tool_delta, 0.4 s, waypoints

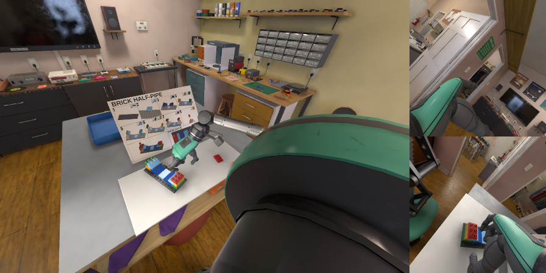R -63 465 386, -1 100 2, -84 0 -54, 35, tips 15 12 111, 15 81 112, 6 44 74, -10 40 66, -21 39 60. L -484 128 -273, -31 2 95, 93 22 30, 96, tips 15 12 123, 21 -106 124, 4 -106 125, -13 -107 122, -28 -104 102. Base. Head -51 36. Camera 554, 2 62 79, 100 -4 0

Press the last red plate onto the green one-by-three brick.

R494447507502496551499t500501500i500500500m500500499r500501500l500500500 L500500500
